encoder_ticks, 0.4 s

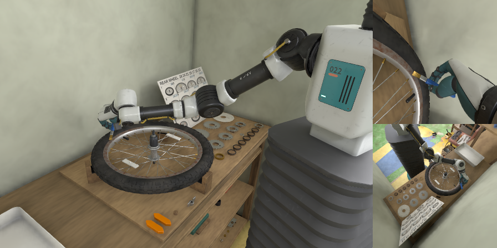R joints 28 39 48 -10 -55 16, 430 -721 936, -34 -46 -82, 80 -59 0, 9, tips 16 33 125, 24 56 125, 7 57 125, -10 43 56, -22 42 51. Torso joints 444. Base. Camera 706 316 1477, -48 -75 -45, -85 52 4
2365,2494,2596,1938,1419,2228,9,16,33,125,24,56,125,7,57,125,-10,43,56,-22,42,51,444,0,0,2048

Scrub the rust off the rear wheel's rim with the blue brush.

2321,2477,2699,2019,1473,2078,0,19,55,116,21,43,120,6,48,121,-10,43,56,-21,41,52,444,0,0,2048
